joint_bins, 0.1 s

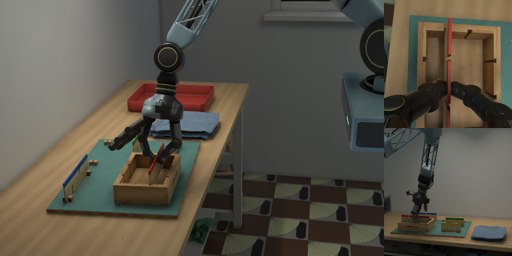R joints 40 51 38 113 -19 23 2, 673 -2 113, 9 35 -93, 99 1 10, 0, tips 0 -11 175, 30 124 157, 0 10 176, -30 124 157. Torso joints 565. Camera 289 1389 755, 19 -91 -36, -98 -19 -3

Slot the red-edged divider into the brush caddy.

128 129 127 127 128 128 128 0 128 128 128 128 128 128 128 128 128 128 128 128 128
